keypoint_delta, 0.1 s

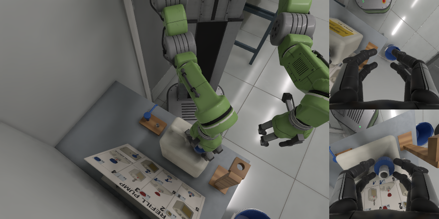R 99 674 186, 0 100 0, 62 0 -79, 41, tips 19 -28 146, 18 29 146, -18 29 147, -18 -29 146. L 319 628 193, 0 100 0, 100 0 -3, 32, tips 18 24 147, 18 -24 147, -18 -24 147, -18 24 147. Base. Camera 1657, -3 90 43, 100 4 0

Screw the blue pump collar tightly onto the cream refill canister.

R500500500479499481521499519t500498501i500500500m500500500r500500500 L500500500504500500495500500i500500501m500500500r500500500 B500500500
